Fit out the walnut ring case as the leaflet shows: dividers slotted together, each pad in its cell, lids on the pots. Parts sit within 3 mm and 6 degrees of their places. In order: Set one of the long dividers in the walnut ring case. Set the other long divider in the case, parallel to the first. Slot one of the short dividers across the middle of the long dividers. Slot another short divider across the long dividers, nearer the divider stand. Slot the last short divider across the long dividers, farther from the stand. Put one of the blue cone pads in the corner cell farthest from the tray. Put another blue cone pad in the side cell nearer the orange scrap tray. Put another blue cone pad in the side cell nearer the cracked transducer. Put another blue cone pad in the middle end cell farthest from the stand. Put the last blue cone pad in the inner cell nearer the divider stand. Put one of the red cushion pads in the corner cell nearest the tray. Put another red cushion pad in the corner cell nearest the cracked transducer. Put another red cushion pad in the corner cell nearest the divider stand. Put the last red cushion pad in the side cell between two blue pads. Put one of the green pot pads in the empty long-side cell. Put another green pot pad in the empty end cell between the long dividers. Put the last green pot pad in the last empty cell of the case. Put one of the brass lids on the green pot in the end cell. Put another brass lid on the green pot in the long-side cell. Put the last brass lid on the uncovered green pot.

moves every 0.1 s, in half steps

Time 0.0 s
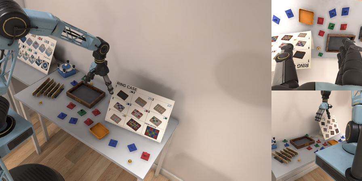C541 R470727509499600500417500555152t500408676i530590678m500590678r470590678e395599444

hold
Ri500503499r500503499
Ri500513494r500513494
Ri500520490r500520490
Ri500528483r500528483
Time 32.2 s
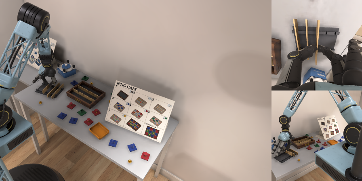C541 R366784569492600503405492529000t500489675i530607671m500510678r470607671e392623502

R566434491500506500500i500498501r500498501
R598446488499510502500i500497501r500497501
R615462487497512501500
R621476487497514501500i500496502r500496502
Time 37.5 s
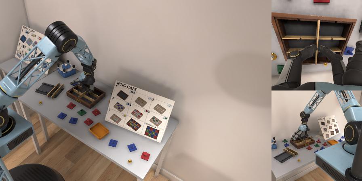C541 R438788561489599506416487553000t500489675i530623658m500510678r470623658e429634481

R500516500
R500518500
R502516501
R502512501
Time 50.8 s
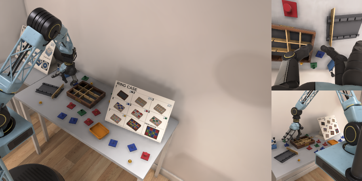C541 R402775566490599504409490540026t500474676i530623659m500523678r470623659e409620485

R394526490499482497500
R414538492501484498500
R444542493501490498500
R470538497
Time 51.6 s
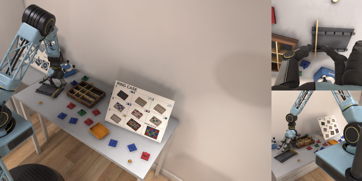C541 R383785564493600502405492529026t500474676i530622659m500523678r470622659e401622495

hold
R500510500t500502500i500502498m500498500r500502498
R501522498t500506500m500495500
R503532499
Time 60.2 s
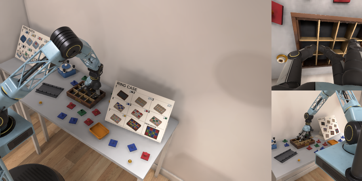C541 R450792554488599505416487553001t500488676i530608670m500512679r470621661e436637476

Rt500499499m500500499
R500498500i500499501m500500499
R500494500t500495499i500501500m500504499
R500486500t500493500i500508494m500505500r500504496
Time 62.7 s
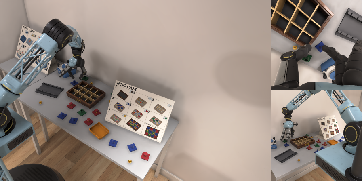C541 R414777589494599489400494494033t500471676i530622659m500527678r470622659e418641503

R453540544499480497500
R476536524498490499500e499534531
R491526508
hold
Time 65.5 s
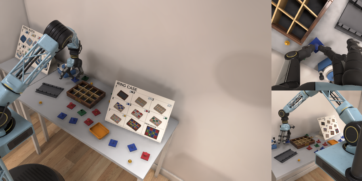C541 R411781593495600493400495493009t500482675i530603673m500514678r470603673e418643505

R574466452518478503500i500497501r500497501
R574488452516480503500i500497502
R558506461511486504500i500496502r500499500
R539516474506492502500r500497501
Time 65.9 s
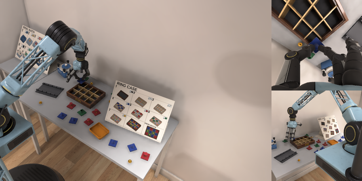C541 R425778584494600503402495479009t500482675i530599675m500514678r470599674e427638491

R523516488502496501500
R509508497i500499500r500496502
hold
Ri500498500
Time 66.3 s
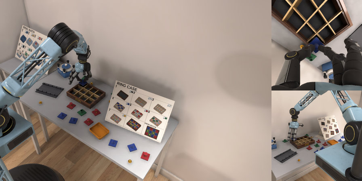C541 R428779583494600504403495477009t500482675i530597676m500514678r470595676e429639489

hold
R500504500
R500514500
R501526498498500499500
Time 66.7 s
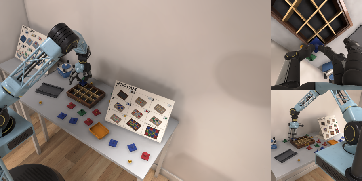C541 R428780583494600504403495477009t500482675i530595676m500514678r470595677e429639490

R500522494
R502512488
R503506490494500498500
R503510499489500496500
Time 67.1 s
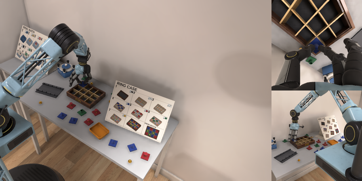C541 R428784581494600502403495477009t500482675i530595676m500514678r470595677e429641491

R498516506483500495500
R498518506480500496500
R498520508482500497500
R497524510485500495500
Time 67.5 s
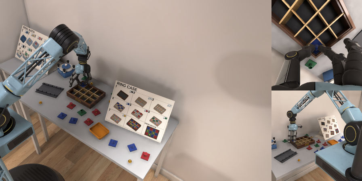C541 R428787582497599490403494478009t500482675i530595676m500514678r470595677e427646499

R498520508490500497500
R499512504
hold
hold
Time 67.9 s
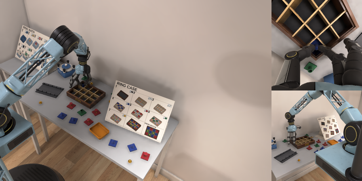C541 R428790583498599486403495478009t500482675i530595676m500514678r470595677e426649503

R501500498
hold
hold
R500502500t500504499m500493498
Rt500501500m500499500
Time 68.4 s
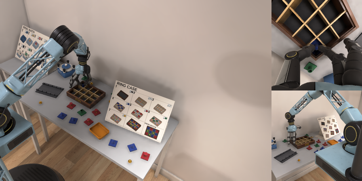C541 R428790583498599486403495478009t500482675i530595676m500514678r470595677e426649503

Rt500499500m500501500
hold
R500498500t500498500m500500499
R500496500m500500499
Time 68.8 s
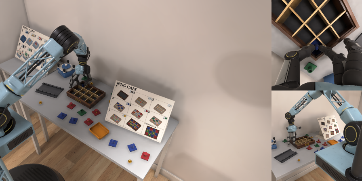C541 R427790583498599486403495478012t500481675i530595676m500516678r470595677e426649503

R501490498t500497500m500501499
R503482499t500497500
R503470499t500496500
R500460500t500498500i500504498m500501500r500504498
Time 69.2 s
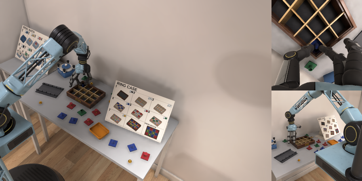C541 R428787583498599486403495478015t500478675i530595676m500517678r470595677e425647502

R498458499t500500501i500516491m500502500r500517491
R498462499t500501500i500520489r500520488
R500476500i500517490r500520487
Rt500501500i500512492r500513490
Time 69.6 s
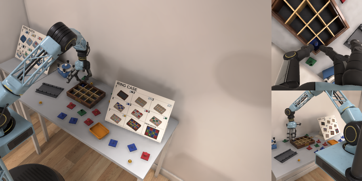C541 R428779583498599486403495478017t500478676i530613666m500519678r470614666e424643499

Ri500510492r500510492
Ri500508493r500506495
hold
R499488496t500496500i500503498m500504500r500502498e503494490
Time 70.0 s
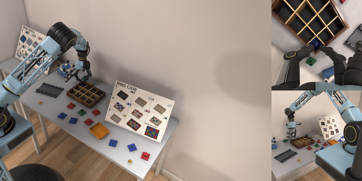C541 R428780583498599486403495478017t500479676i530623658m500519678r470624658e424643499

R498468485500502500500t500492500m500508500e499478477
R500452460502510501500e493456456
R499448429502520501500e489434434
R499458401504530501500e486424418
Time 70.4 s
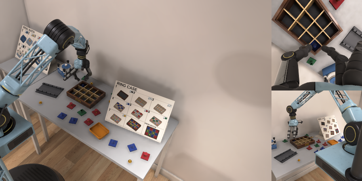C541 R427772576497599487401495485031t500472676i530625657m500526678r470624657e423635491

R500468385504538501500e482422411
R500480379504544501500e475428411
R498486378504548501500e470432413
R499492376504550501500e465438418
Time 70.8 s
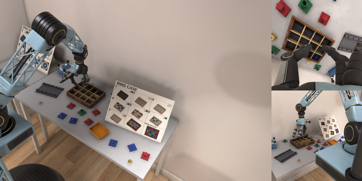C541 R427767553494600492401495514033t500471676i530625657m500527678r470624657e418620473

R499498376504550499500e462442421
R499504376504550499500e460448427
R497508375504550499500
R499514376504548499500
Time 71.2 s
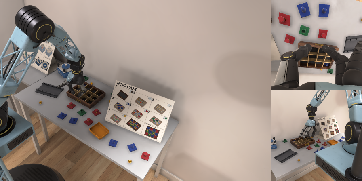C541 R427767528493600499412495547033t500471676i530625657m500527678r470624657e409609458

R498520378503546497500
R498530384503544497500
R498542391503540499500
R499552408503532499500
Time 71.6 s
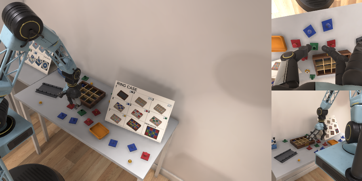C541 R426773504496600504431494572033t500471676i530625657m500527678r470624657e404604450

R500558433501524498500
R499552462499514497500
R499540483498506499500
R499522496
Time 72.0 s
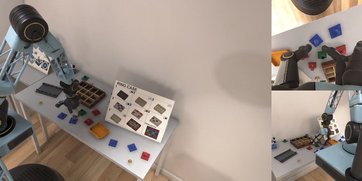C541 R426783495497600505440494580033t500471676i530625657m500527678r470624657e408607453

R498508499
R500502500
hold
hold
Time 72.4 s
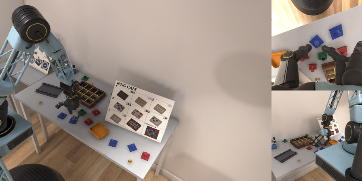C541 R426785494497600504440495580033t500471676i530625657m500527678r470624657e409608454

R499510502t500502500m500499500
R499522502t500505500m500496500
R499532502
R499532502t500505500m500496500
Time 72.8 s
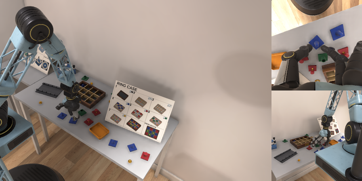C541 R426788495497600504440495580027t500474676i530625657m500524678r470624657e411610457

R499526502t500505500m500496500
R499518502t500505500m500496500
R500508500t500505500m500496500
R500502500t500505500m500496500
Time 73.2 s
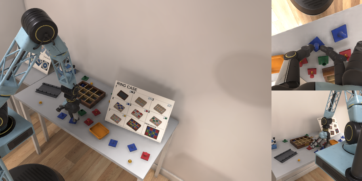C541 R426792495497600504440495580017t500480676i530625657m500520678r470624657e414612461

Rt500505500m500496500
Rt500505500m500496500
Rt500501500m500501500
Rt500502498i500499501m500495498r500499501
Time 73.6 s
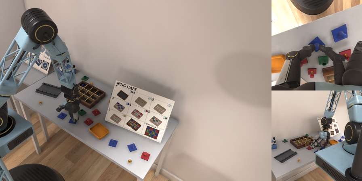C541 R426792495497600504440495580012t500483676i530625657m500518678r470624657e414612461

Rt500505497i500496504m500490496r500494505
Rt500508497i500491507m500487495r500493506
Ri500491507r500492506
R500488500i500492506r500492506
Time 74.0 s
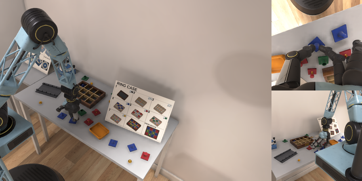C541 R426792495497600504440495580009t500484675i530616664m500516677r470617663e414612461

R500468500i500492506r500492506
R502444513501504498500i500492505r500492505
R506426533503510497500i500492505r500492505
R512426564504518493500i500492505r500492505
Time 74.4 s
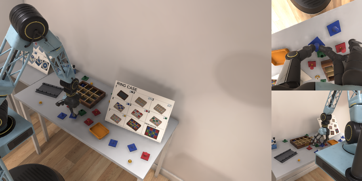C541 R427781499499600505443495582009t500484675i530606670m500516677r470607670e407607455

R516438589507524492500i500492505r500492505
R517458608507526492500i500493504r500492504e466494536
R521474615505528491500i500496502r500492504e488508545
R522490618505528491500e504518554
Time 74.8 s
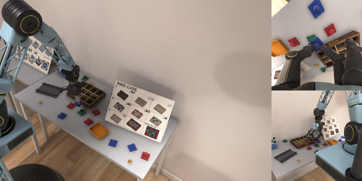C541 R431773520507599508459495591009t500484675i530599675m500516677r470598675e399604460

R522500620505528489500i500498500r500496502e515526561
R520512613505526489500e514532569
R517522600505522491500i500497501
R513530573504514493500
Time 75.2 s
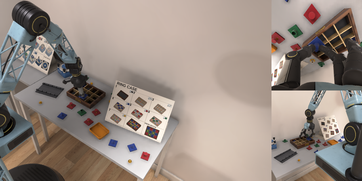C541 R435776542514599509475495597009t500484675i530596675m500516677r470595676e402610474

R507532544501506496500
R503524518
R503512505
hold
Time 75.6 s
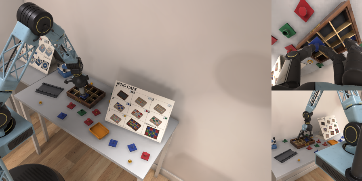C541 R436780546515598508477495597009t500484675i530595676m500516677r470595676e402614481

R501500498503500499500
hold
hold
R498512499
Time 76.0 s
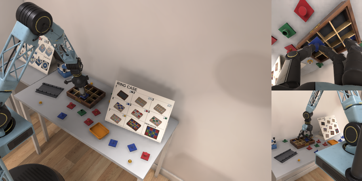C541 R436780546516598509477494597009t500484675i530595676m500516677r470595676e402614481

R494524498498500499500
R489522496
R486510498499500502500
R493504496498500506500
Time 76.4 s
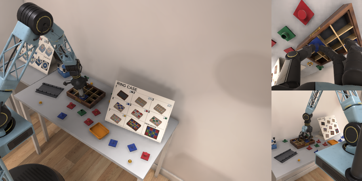C541 R434783545515598509477495597009t500484675i530595676m500516677r470595676e402616484

R501510498496500511500
R506516500495500515500
R508516500496500520500
R510516503497500518500
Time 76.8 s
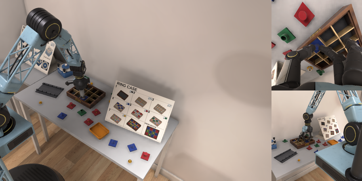C541 R435786545505600506477496597009t500484675i530595676m500516677r470595676e412620481

R510518503497500516500
R506516502499500510500
R504508501
R502504501
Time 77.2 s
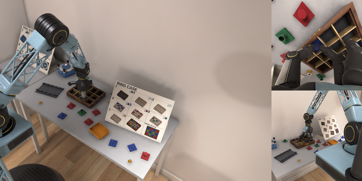C541 R436789546499600505478495597009t500484675i530595676m500516677r470595676e420624479

hold
hold
R501500498
hold
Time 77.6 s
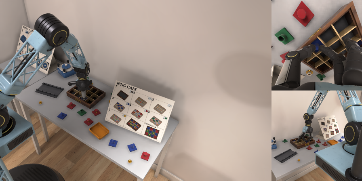C541 R436789546499600505478495597009t500484675i530595676m500516677r470595676e420624479

Rt500504499m500494498
R500500500t500499500m500499500
Rm500501500
hold
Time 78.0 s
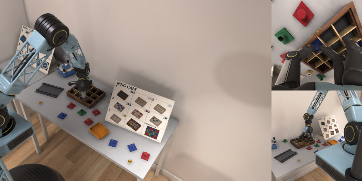C541 R436789546499600505478495597012t500483676i530595676m500517678r470595676e420624479

Rt500499500m500501500
R500498500
R500494500
R500486500
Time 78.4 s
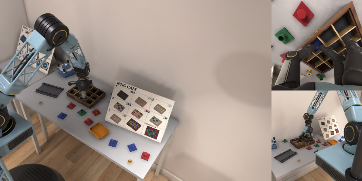C541 R436788546499600505478495597013t500482676i530595676m500518678r470595676e420624479

R501476498t500498500i500505497r500505497
R500466500t500497500i500516491r500516491
R498460499i500517491r500517491
R498458499i500516490r500516490
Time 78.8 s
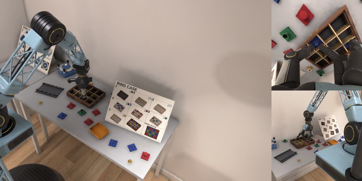C541 R436781546499600505478495597016t500479676i530611668m500518678r470610668e418621475

R500468500i500514490m500501500r500514490
R500484500i500511491r500512491
Ri500508493r500509493
hold
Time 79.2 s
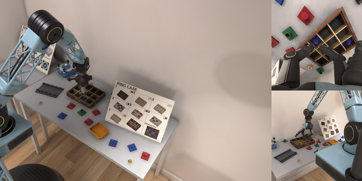C541 R436778546499600505478495597017t500479676i530622659m500519678r470623658e416619473

hold
R490480486t500498500i500501499m500502500r500501499
R477464468499498502500t500494500m500505500
R454458438499496504500t500492500i500501500m500508500
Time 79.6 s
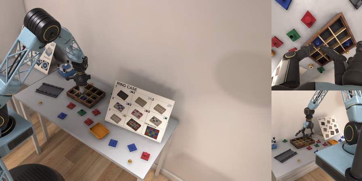C541 R433774542498600505477495597023t500476676i530624657m500522678r470623658e414616470

R437472413498494508500r500502498
R425486397497492510500e473460433
R420498394497492510500e478468437
R422514392497492510500e482476450
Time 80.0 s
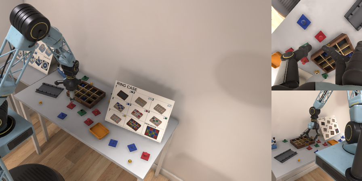C541 R418771522493600503472495596033t500471676i530625657m500527678r470623659e407607457

R423530399497492510500
R435546413497492510500
R449558434498494508500
R472554462496496505500
